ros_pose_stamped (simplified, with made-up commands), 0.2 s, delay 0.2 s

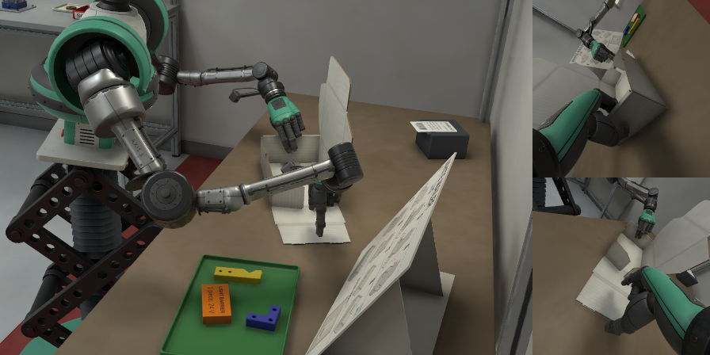R 486 -245 57, -2 10 -99, -8 99 10, 54, tips 16 0 125, 15 94 127, 6 43 74, -10 40 66, -22 39 60. L 460 142 45, 36 -19 -91, -8 97 -23, 7, tips 14 -34 124, 21 -55 122, 5 -57 122, -10 -42 65, -21 -39 60. Base. Camera 294 -1463 748, 6 90 -44, 100 -5 4
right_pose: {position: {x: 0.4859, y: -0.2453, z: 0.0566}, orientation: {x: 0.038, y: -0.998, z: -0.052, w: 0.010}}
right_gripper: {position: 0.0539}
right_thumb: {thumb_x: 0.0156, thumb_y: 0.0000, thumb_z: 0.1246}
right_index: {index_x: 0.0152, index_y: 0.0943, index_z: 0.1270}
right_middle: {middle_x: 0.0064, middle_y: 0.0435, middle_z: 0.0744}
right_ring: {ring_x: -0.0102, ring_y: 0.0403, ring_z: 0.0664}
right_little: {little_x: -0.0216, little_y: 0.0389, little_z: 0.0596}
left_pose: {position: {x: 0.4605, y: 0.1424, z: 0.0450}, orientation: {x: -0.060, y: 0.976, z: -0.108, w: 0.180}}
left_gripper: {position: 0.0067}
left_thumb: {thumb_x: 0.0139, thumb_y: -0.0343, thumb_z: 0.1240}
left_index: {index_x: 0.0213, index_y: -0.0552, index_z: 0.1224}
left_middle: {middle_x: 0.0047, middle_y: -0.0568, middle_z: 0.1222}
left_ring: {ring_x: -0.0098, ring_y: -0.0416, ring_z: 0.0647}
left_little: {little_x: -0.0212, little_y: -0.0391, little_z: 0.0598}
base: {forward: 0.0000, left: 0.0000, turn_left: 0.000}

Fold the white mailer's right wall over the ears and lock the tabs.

right_pose: {position: {x: 0.4880, y: -0.2488, z: 0.0330}, orientation: {x: 0.038, y: -0.998, z: -0.052, w: 0.011}}
right_gripper: {position: 0.0329}
right_thumb: {thumb_x: 0.0157, thumb_y: 0.0135, thumb_z: 0.1092}
right_index: {index_x: 0.0153, index_y: 0.0789, index_z: 0.1082}
right_middle: {middle_x: 0.0065, middle_y: 0.0434, middle_z: 0.0743}
right_ring: {ring_x: -0.0103, ring_y: 0.0404, ring_z: 0.0663}
right_little: {little_x: -0.0214, little_y: 0.0386, little_z: 0.0599}
left_pose: {position: {x: 0.4596, y: 0.1417, z: 0.0288}, orientation: {x: -0.060, y: 0.978, z: -0.106, w: 0.167}}
left_gripper: {position: 0.0000}
left_thumb: {thumb_x: 0.0161, thumb_y: -0.0432, thumb_z: 0.1217}
left_index: {index_x: 0.0217, index_y: -0.0542, index_z: 0.1218}
left_middle: {middle_x: 0.0047, middle_y: -0.0546, middle_z: 0.1208}
left_ring: {ring_x: -0.0098, ring_y: -0.0399, ring_z: 0.0662}
left_little: {little_x: -0.0206, little_y: -0.0392, little_z: 0.0591}
